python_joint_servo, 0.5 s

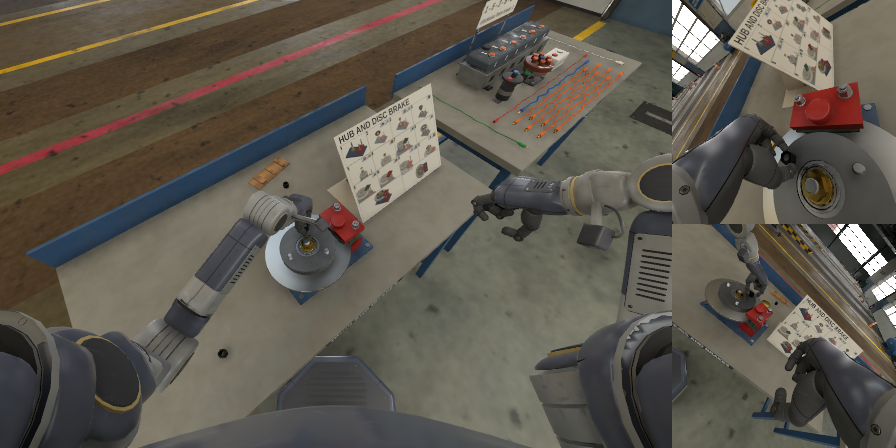R joints 82 47 -55 113 77 -101 -33, 382 -309 313, 0 0 -100, 70 71 0, 16, tips 17 25 107, 17 69 108, 6 43 74, -10 40 66, -21 39 60. L joints 41 25 -71 96 12 -68 19, 498 86 133, 0 0 -100, -96 27 0, 10, tips 15 -30 125, 15 -65 125, 7 -44 74, -10 -40 66, -21 -39 60. Torso joints 729. Base. Head 0 57. Camera 103 -1 756, 54 0 -84, 0 -100 0
right.servo_j([1.439, 0.817, -0.958, 1.972, 1.343, -1.763, -0.570])
right.gripper.move(0.016)
right.move_thumb(0.017, 0.025, 0.107)
right.move_index(0.017, 0.069, 0.108)
right.move_middle(0.006, 0.043, 0.074)
right.move_ring(-0.010, 0.040, 0.066)
right.move_little(-0.021, 0.039, 0.060)
left.servo_j([0.708, 0.428, -1.232, 1.677, 0.214, -1.191, 0.335])
left.gripper.move(0.010)
left.move_thumb(0.015, -0.030, 0.125)
left.move_index(0.015, -0.065, 0.125)
left.move_middle(0.007, -0.044, 0.074)
left.move_ring(-0.010, -0.040, 0.066)
left.move_little(-0.021, -0.039, 0.060)
torso.move(0.729)
base.move(0.000, 0.000, 0.000)
head.move(0.002, 0.999)

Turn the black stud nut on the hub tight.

right.move_thumb(0.017, 0.024, 0.107)
right.move_middle(0.006, 0.044, 0.073)
right.move_little(-0.022, 0.039, 0.059)
left.gripper.move(0.000)
left.move_thumb(0.018, -0.061, 0.112)
left.move_index(0.020, -0.036, 0.114)
left.move_middle(0.007, -0.044, 0.071)
left.move_ring(-0.010, -0.040, 0.063)
left.move_little(-0.021, -0.039, 0.058)
